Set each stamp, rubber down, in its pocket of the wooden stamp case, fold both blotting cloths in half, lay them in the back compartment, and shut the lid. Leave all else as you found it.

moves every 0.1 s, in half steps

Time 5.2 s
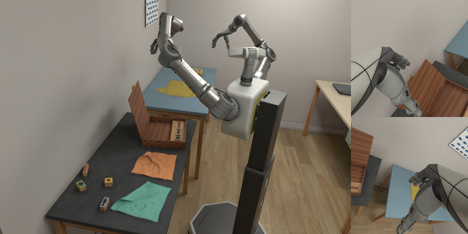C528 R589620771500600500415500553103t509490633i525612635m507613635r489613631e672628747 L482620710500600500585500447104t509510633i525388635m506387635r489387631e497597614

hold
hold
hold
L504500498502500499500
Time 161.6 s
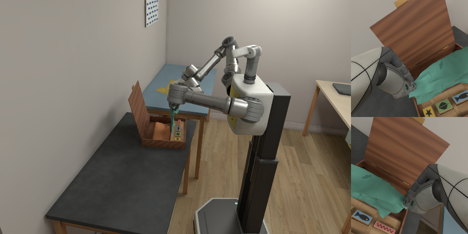C528 R509708732500599488400500505000t518544633i518559634m507548568r489547560e607614764 L506707680501599512600500495000t517458633i518442634m507451568r489453560e510640587

Rt501513495 L501502497t501486495
R501502497t501513495 L501520497t501487495
R500506496t501513495 L499540498t501487495e502520510
R496512495t501513495 L496550500t501487495
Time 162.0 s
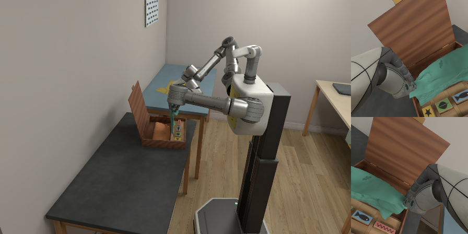C528 R508708732500599488400500505000t518544633i518559634m507548568r489547560e606614765 L506712680501599512600500495000t517458633i518442634m507451568r489453560e510642588

R490518496t501513495 L489552500t501486495
R479530496t501513495 L480552500t501486495
R470542495t501513495 L471552497t501487495
R464548496t501513495 L464554496t501487495
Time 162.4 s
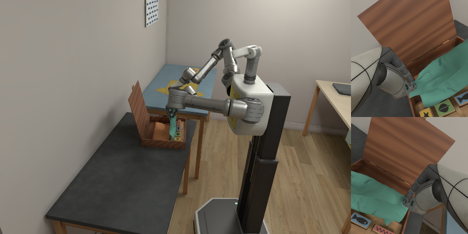C528 R504715731500599488400500505000t518544633i518559634m507548568r489547560e600619767 L502723681501599512600500495000t517458633i518442634m507451568r489453560e510649588

R462548497501500502500t501513495 L462554497t501487495e502532499
R460544498t501513495 L460550498t501486495
R458540498t501513495 L457544496t501486495
R449536498t501513495 L449538498t501487495
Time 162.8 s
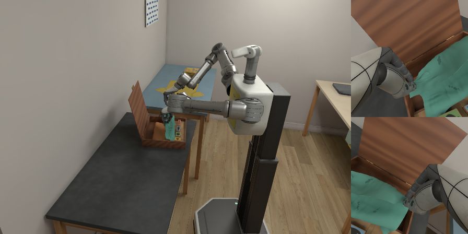C528 R495725732500599488400500505000t518544633i518559634m507548568r489547560e589628769 L493734681501599512600500495000t517458633i518442634m507451568r489453560e510656588

R438530498t501513495 L441532499t501487495
R432524498t501513495 L433524500t501487495e505518511
R431520501t501513495 L431520501t501486495e505514513
R431518501t501513495e436530488 L429516502t501486495e507516517
